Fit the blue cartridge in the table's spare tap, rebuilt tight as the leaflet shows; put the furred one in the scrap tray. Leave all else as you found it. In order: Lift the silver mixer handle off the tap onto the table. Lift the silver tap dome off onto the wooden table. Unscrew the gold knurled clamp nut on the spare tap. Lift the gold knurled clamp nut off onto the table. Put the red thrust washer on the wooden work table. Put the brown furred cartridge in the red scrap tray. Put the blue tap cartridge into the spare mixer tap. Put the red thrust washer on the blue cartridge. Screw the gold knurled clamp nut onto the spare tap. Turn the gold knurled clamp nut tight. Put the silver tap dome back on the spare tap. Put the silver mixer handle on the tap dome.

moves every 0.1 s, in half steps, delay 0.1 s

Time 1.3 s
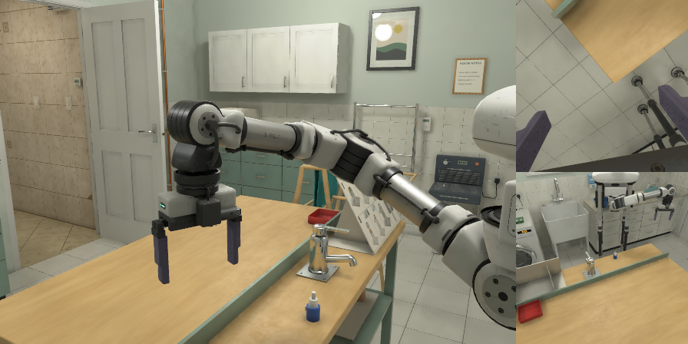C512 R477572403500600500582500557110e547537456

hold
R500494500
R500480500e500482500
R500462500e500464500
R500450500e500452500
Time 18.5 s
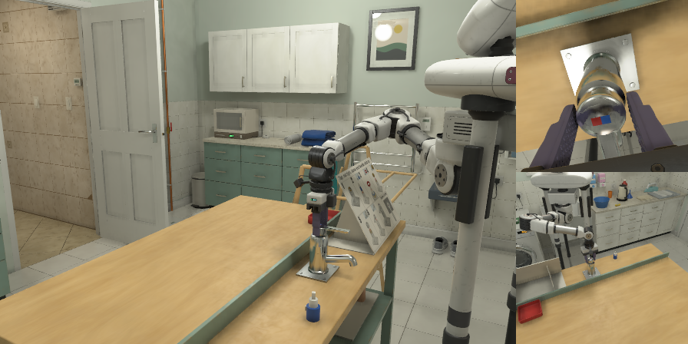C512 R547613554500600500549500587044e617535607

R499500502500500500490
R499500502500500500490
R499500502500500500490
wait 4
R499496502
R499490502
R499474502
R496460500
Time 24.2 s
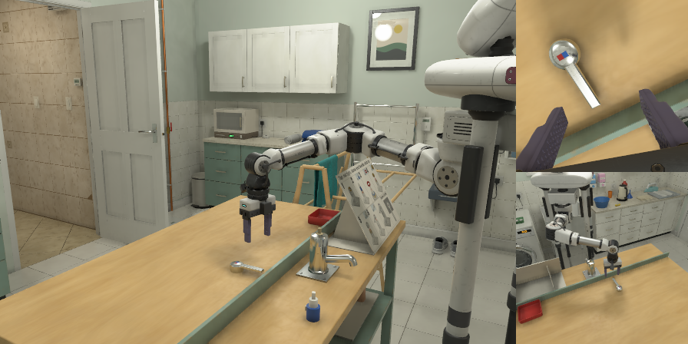C512 R502617556499600500574501567074e583544594

R597450497499548497500
R599458498498548499500
R602468497498548499500e580482531
R603480495499548497500e584494533
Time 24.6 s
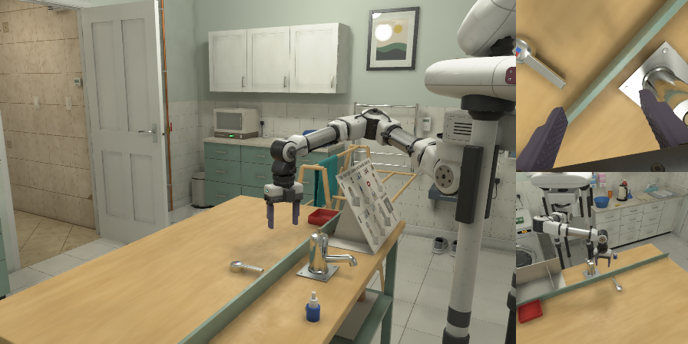C512 R522607555499600500592501538074e598534600

R603490495499548497500e582486523
R591510497501548498500e570498520
R571528497500548500500e553530524
R540552498498544499500e524544520
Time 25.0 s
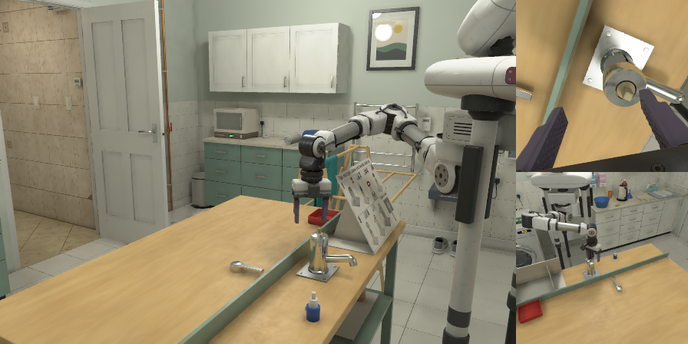C512 R542605554500600501600500506074e615532605

R515566500499538497500
R501562498501526498500
R498548499500516500500
R500530500
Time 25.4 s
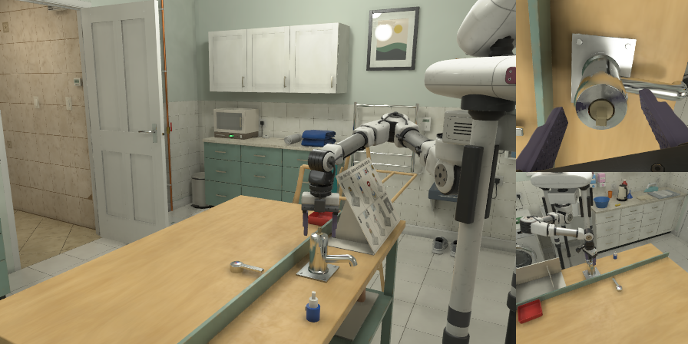C512 R547617554500600500598500479074e616539608

R500518500
R500508500
hold
hold
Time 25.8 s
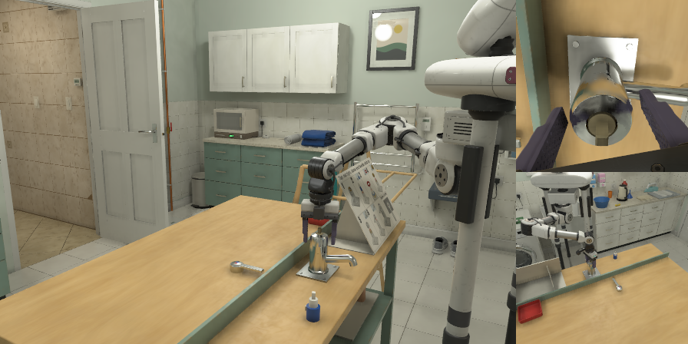C512 R547621554500600500597500476074e616541608

R500500500500500500460
R500500500500500500460
R500500500500500500460
hold
R500500500500500500460
R500500500500500500460
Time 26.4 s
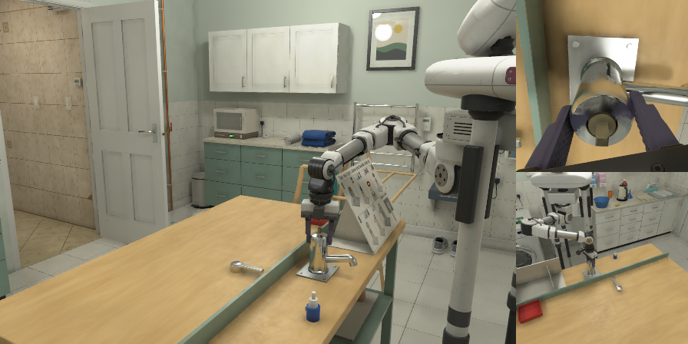C512 R547621554500600500597500476055e616541608

R500500500500500500490
R500500500500500500490
R500500500500500500490
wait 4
R500496500
R500490500
R500476500
R500462500
R500442500
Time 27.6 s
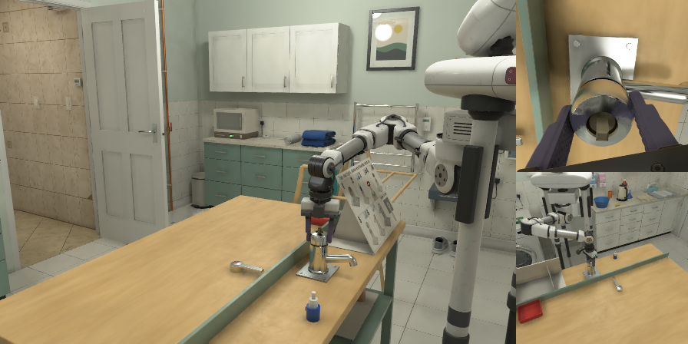C512 R547619554500600500597500476055e616540608

R495428498
R473436486
R448460468
R425486453
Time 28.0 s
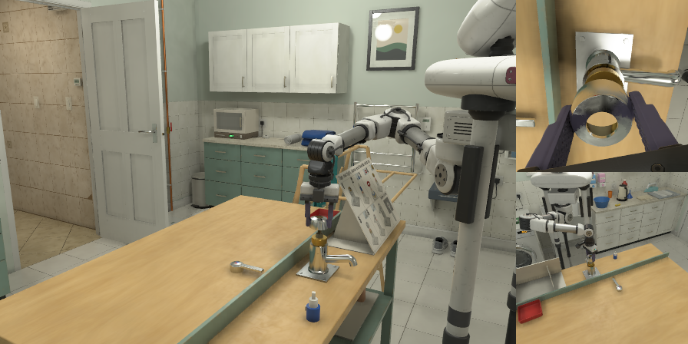C512 R545606553500600500597500476055e616534607

R411502445
R407514443
R407522443
R409530444
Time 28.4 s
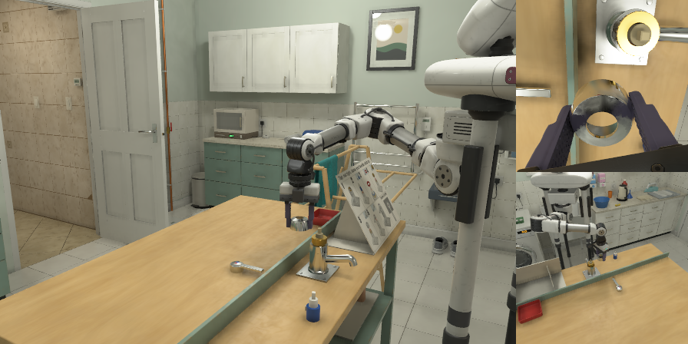C512 R528605543501600500597499476055e597535600

R409534444
R411538445
R410538447
R409540444
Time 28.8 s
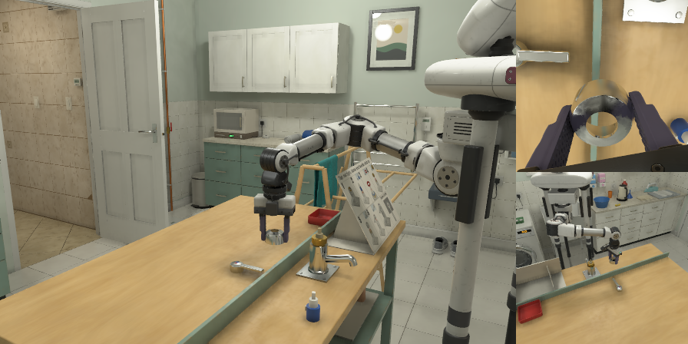C512 R509612531501600500597499476055e577540589

R409538444502500501500
R409540444
R412540448
R420548453
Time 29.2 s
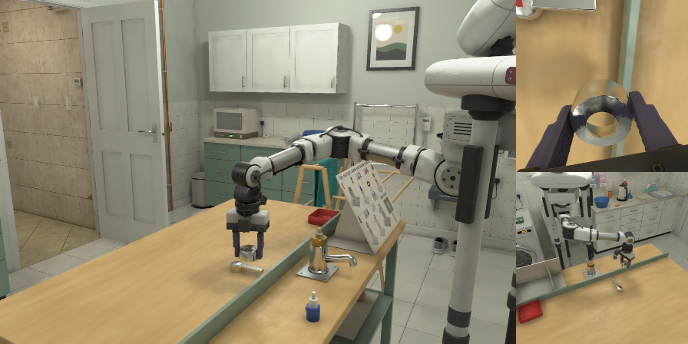C512 R491619520501600500597499476055e561548573

R436558463
R460578476
R480590491
R494582499
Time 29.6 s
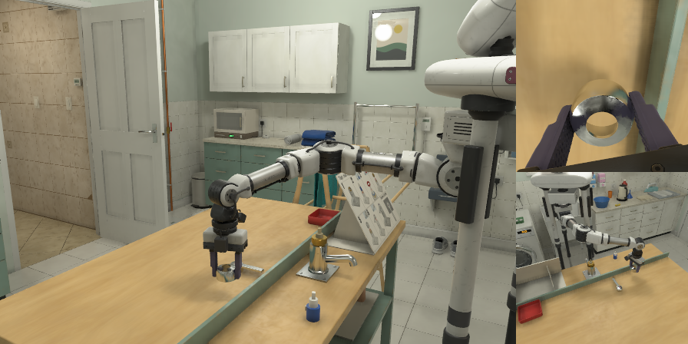C512 R477631512501600500597499476055e552557559

R497560501
R500534500
R500518500
R502508501
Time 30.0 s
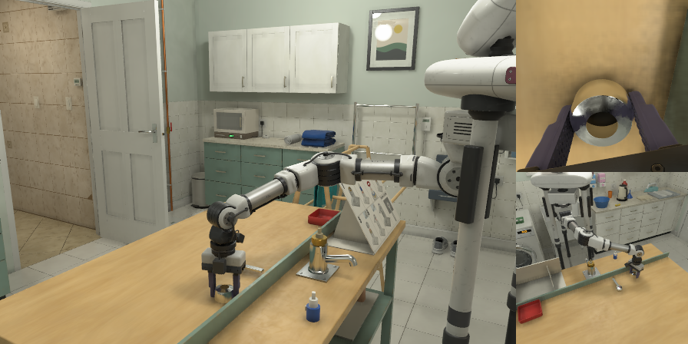C512 R476644512501600500597499476055e551564557

hold
hold
R500500500500500500500
hold
hold
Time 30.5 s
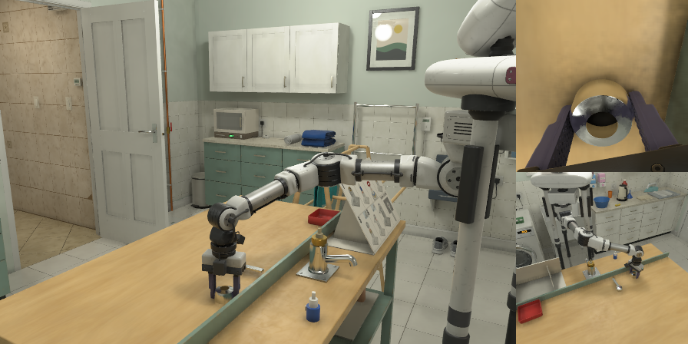C512 R476644512500600499597500476055e552565557

hold
R500500500500500500520
hold
hold
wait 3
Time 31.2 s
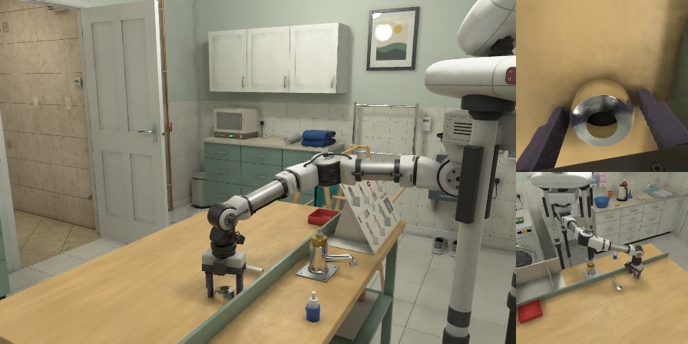C512 R476644511500600499597500476075e552565557

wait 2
R499486502
R501466503502500501489
R505434504502502501500
R513414506500506500500
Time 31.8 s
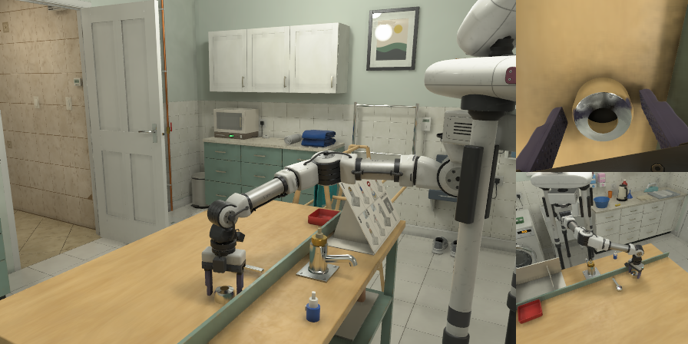C512 R476641512500600500597500476075e552563557

R529414517498520499500
R552430532499536497500
R572446545501548498500
R584456553501556498500
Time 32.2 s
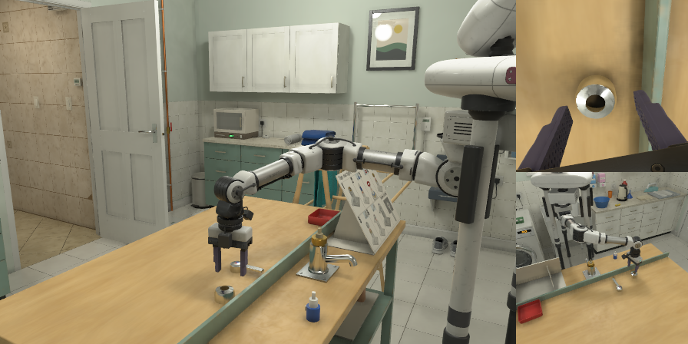C512 R482625515500600500593500463064e556553566

R591460556500560500500
R591460556498562499500
R591460556499562497500
R591462556499562497500
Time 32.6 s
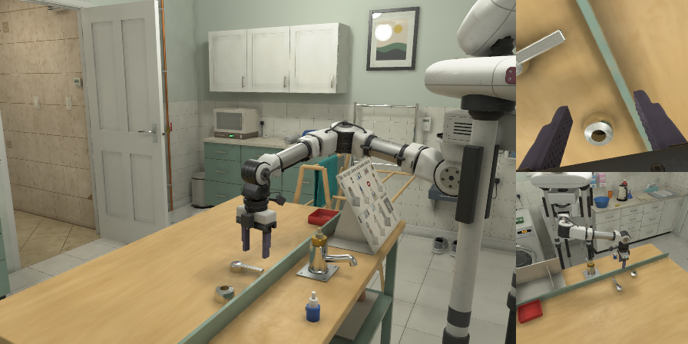C512 R500616526499600500571501429064e570542582

R591462556501560498500
R591462556501560498500e589468555
R591464556499562497500e593486557
R593472557498562499500e599492553
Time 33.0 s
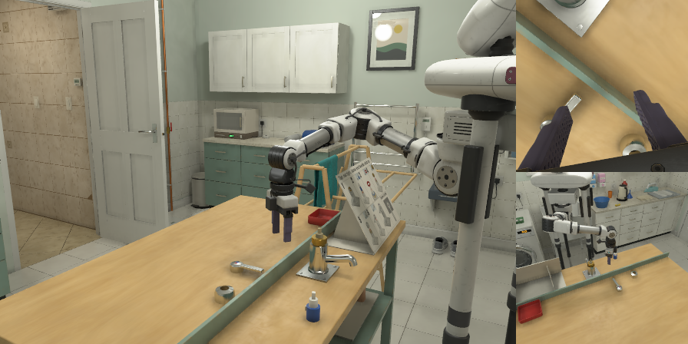C512 R519608537499600501535501406064e587533594

R595482558498562499500e604508553
R593494557501560498500e604512546
R580512551501560498500
R564530539499560497500
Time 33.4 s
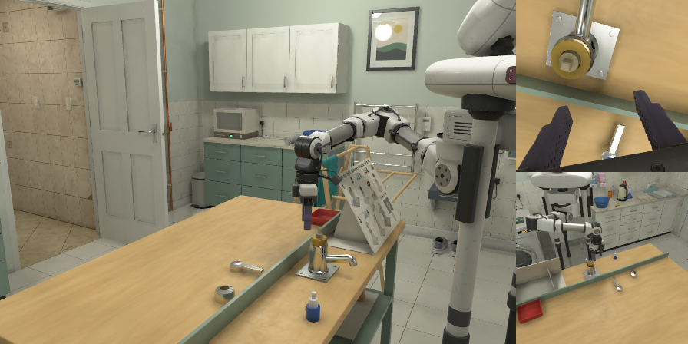C512 R538604549499600500492500400064e608534604

R539548522499554497500
R514560508501546498500
R502556501500530500500
R500542500500514500500
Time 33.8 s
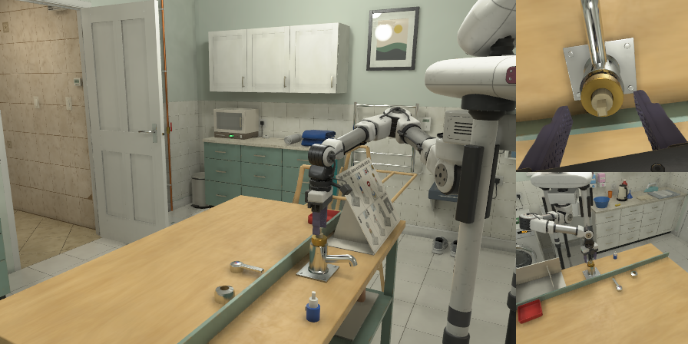C512 R547613554500600500455500411064e617535607

R500526500500504500500
R498516499
hold
R500502500
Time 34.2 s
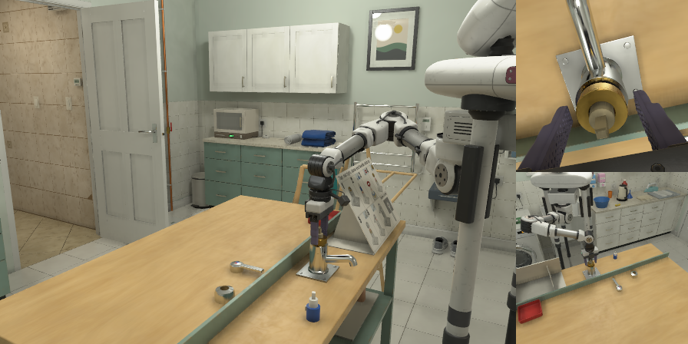C512 R547620554500600500449500414064e615537607

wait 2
R500500500500500500460
R500500500500500500460
R500500500500500500460
hold
